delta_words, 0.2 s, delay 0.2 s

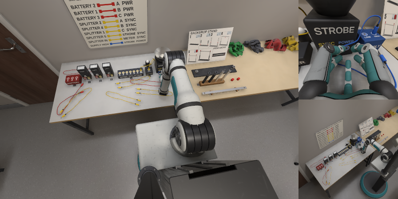R 158 928 744, 17 26 95, 62 72 -31, 35, tips 0 -25 147, 24 -8 147, 15 20 147, -15 21 147, -24 -8 146. Base. Camera 1741, 0 90 44, 100 0 0

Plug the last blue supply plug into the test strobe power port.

R right 5 down 4 near 31 tipaway 0 open 11t500497500i503499500m502503500r494508501l497499500 B500500500
